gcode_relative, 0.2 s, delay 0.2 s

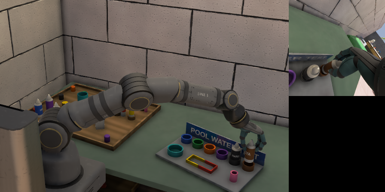R 440 -511 957, 0 -1 -100, 43 -90 1, 24, tips 13 21 104, 20 59 105, 5 58 105. Base. Camera -744 -634 1692, 82 36 -44, 41 -91 2

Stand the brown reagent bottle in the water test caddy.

G91 G1 X0.0 Y0.5 Z-5.3 A0.5 B-0.2 C0.0 S9.6
